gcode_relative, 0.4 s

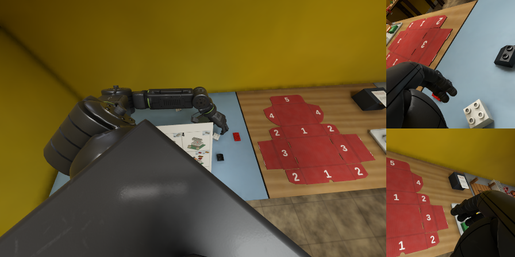R 462 -333 1262, 0 0 -100, 100 0 0, 81, tips 13 -10 103, 18 89 104, 3 90 105, -11 90 102, -24 88 86. L 408 156 911, 0 0 -100, -32 95 0, 48, tips 13 -9 105, 20 -70 106, 5 -70 105, -9 -34 56, -18 -33 50. Base. Head 40 61. Camera 103 42 1487, 36 31 -88, 65 -76 0

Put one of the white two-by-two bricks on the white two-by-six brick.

T1 G91 G1 X-0.3 Y-0.3 Z0.1
T2 G91 G1 X-0.8 Y-3.5 Z-1.6 A-0.1 B0.0 C-0.9 S48.3
